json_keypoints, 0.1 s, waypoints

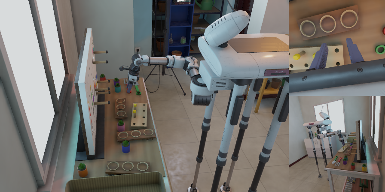R 639 -333 163, 28 0 -96, 2 -100 1, 42. Base. Camera 679 1201 1116, -8 -83 -55, -100 9 0
{"arm": {"points": [604.9, -332.7, 278.2, 638.1, -301.6, 162.8, 639.6, -364.0, 163.3]}, "base": [0.0, 0.0, 0.000]}

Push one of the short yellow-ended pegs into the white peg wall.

{"arm": {"points": [611.9, -295.7, 273.4, 626.1, -264.7, 154.1, 627.6, -327.1, 154.4]}, "base": [0.3, 0.2, 0.000]}
